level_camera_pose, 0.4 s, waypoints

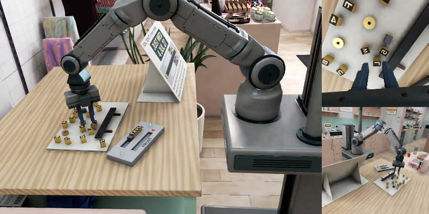R -301 562 922, 0 100 -1, 89 0 46, 26. Base. Camera 629, -3 49 87, 100 6 0
R425640480500600499589500546026 B500500500

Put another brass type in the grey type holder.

R418643483500600500578500562026
